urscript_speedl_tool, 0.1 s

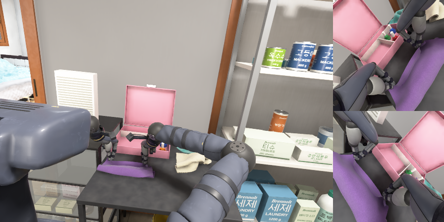R -52 514 738, 1 100 -4, -31 4 95, 0, tips 16 43 125, 24 48 125, 7 47 125, -10 43 56, -22 42 51. L -218 515 746, -2 100 -4, -44 -4 -90, 0, tips 15 -44 125, 26 -46 124, 9 -51 126, -10 -43 56, -22 -42 51. Base. Camera 545, 3 33 94, 100 -9 0

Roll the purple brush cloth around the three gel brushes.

speedl(in_tool([-0.014, 0.021, 0.011, 0.07, 0.01, 0.00]), a=5) # right
rq_move(255) # right
set_thumb([0.000, 0.000, 0.000]) # right
set_index([0.000, 0.000, 0.000]) # right
set_middle([0.000, 0.000, 0.000]) # right
set_ring([0.000, 0.000, 0.000]) # right
set_little([0.000, 0.000, 0.000]) # right
speedl(in_tool([-0.005, -0.023, 0.012, -0.04, 0.00, 0.00]), a=5) # left
rq_move(255) # left
set_thumb([0.000, 0.000, 0.000]) # left
set_index([0.000, 0.000, 0.000]) # left
set_middle([0.000, 0.000, 0.000]) # left
set_ring([0.000, 0.000, 0.000]) # left
set_little([0.000, 0.000, 0.000]) # left
set_base([0.000, 0.000, 0.00])
